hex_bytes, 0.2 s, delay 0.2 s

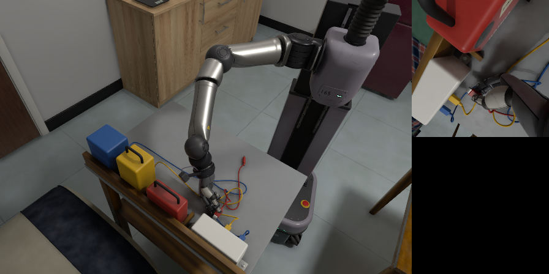R 91 743 396, 61 32 -73, -23 95 22, 3, tips 14 39 103, 22 55 107, 6 54 107, -8 34 56. Base. Camera 788, 5 73 68, 100 -7 0

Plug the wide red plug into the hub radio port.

8637F881E7CC80284AFFF800800800800800800800800800800800800800800800
